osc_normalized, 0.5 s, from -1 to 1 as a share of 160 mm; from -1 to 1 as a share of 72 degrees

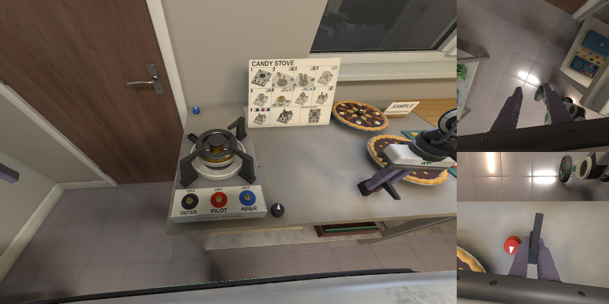R 352 -488 54, 0 0 -100, 16 99 0, 15. L 330 450 228, 0 0 -100, 54 -84 0, 44. Base. Camera 148 -5 494, 65 -5 -76, -7 -100 0

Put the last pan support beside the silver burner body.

[0.002, 0.002, 0.333, 0.000, 0.000, 0.000, 1.00, 0.000, 0.000, 0.000, 0.000, 0.000, 0.000, 0.32, 0.000, 0.000, 0.000]
